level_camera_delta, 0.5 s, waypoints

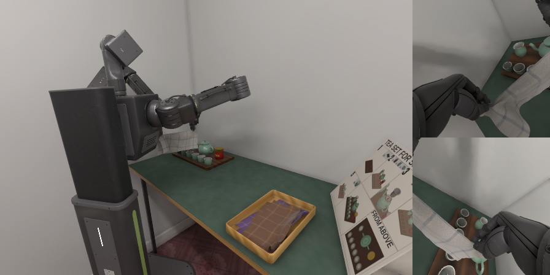R -98 261 1148, 0 100 0, -35 0 94, 0, tips 13 31 103, 20 38 104, 4 38 102, -8 36 47, -18 35 43. L -286 262 1077, 0 100 0, 32 0 -95, 0, tips 13 -32 103, 21 -39 105, 3 -40 103, -9 -36 47, -18 -35 43. Base. Camera 483, -2 27 96, 100 6 0

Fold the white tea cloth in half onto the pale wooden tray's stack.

R501501499t503525488i494487493m500492495r500499500l500500500 L500500500t504474487i494514493m501508496r500501500l500501500 B514497339
